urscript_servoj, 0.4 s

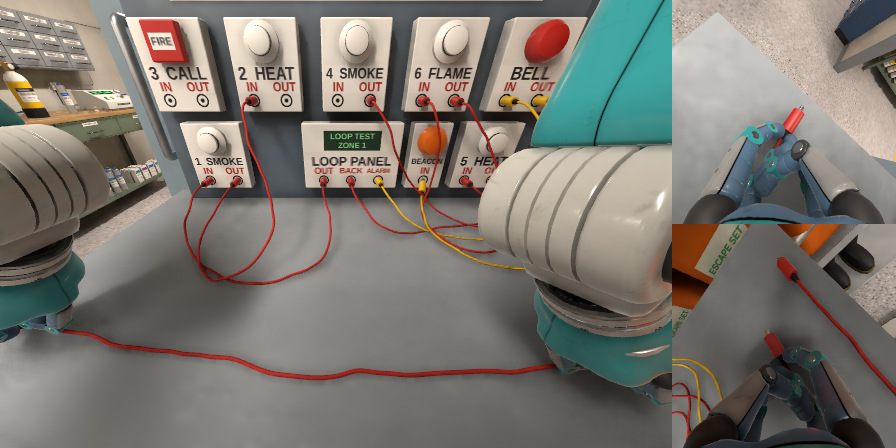R joints 107 21 -133 126 88 -68 23, 279 -263 24, 5 -64 -77, -4 77 -64, 0, tips 0 24 80, 7 0 123, 0 -5 96, -10 0 124. L joints 90 50 -122 127 69 -87 6, 318 348 25, 5 63 -78, 5 78 63, 0, tips 0 -24 79, 8 0 124, 0 5 96, -8 0 124. Torso joints 471. Base. Head 0 32. Camera 166 0 246, 85 0 -53, 0 -100 0
servoj([1.8708, 0.3621, -2.3198, 2.1966, 1.5323, -1.1858, 0.4028]) # right
rq_move(255) # right
set_thumb([0.000, 0.024, 0.080]) # right
set_index([0.007, 0.000, 0.123]) # right
set_middle([0.000, -0.005, 0.096]) # right
set_ring([-0.010, 0.000, 0.124]) # right
servoj([1.5743, 0.8708, -2.1284, 2.2085, 1.2121, -1.5130, 0.0977]) # left
rq_move(255) # left
set_thumb([0.000, -0.024, 0.079]) # left
set_index([0.008, 0.000, 0.124]) # left
set_middle([0.000, 0.005, 0.096]) # left
set_ring([-0.008, 0.000, 0.124]) # left
set_torso([0.471])
set_base([0.000, 0.000, 0.0000])
set_head([-0.0003, 0.5564])

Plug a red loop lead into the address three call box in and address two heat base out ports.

servoj([2.0175, 0.3409, -2.1950, 2.1954, 1.5697, -1.2439, 0.2135]) # right
set_thumb([0.000, 0.023, 0.084]) # right
set_index([0.003, 0.000, 0.121]) # right
set_middle([0.000, -0.012, 0.086]) # right
set_ring([0.003, 0.000, 0.118]) # right
servoj([1.7234, 0.9226, -2.1426, 2.2937, 1.1814, -1.5073, -0.0903]) # left
set_thumb([0.000, -0.024, 0.084]) # left
set_index([-0.002, 0.000, 0.119]) # left
set_middle([0.000, 0.012, 0.086]) # left
set_ring([0.003, 0.000, 0.118]) # left
set_base([0.000, 0.000, 0.0002])
